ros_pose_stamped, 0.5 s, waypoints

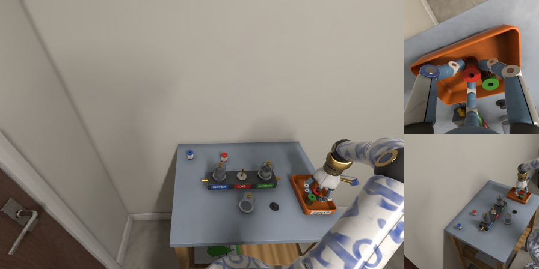R 461 -338 36, 0 1 -100, -63 78 1, 27, tips 0 -22 147, 19 11 147, -19 11 147. Base. Camera 24 148 749, 76 -2 -65, -3 -100 0
pose: {position: {x: 0.4611, y: -0.3378, z: 0.0362}, orientation: {x: -0.333, y: 0.943, z: 0.003, w: 0.000}}
gripper: {position: 0.0275}
thumb: {thumb_x: 0.0000, thumb_y: -0.0222, thumb_z: 0.1467}
index: {index_x: 0.0189, index_y: 0.0105, index_z: 0.1465}
middle: {middle_x: -0.0186, middle_y: 0.0106, middle_z: 0.1467}
base: {forward: 0.0000, left: 0.0000, turn_left: 0.000}

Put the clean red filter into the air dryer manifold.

pose: {position: {x: 0.4735, y: -0.3185, z: 0.1498}, orientation: {x: -0.369, y: 0.929, z: 0.004, w: 0.002}}
gripper: {position: 0.0392}
thumb: {thumb_x: 0.0000, thumb_y: -0.0276, thumb_z: 0.1467}
index: {index_x: 0.0241, index_y: 0.0135, index_z: 0.1465}
middle: {middle_x: -0.0238, middle_y: 0.0137, middle_z: 0.1467}
base: {forward: 0.0000, left: -0.0001, turn_left: 0.000}
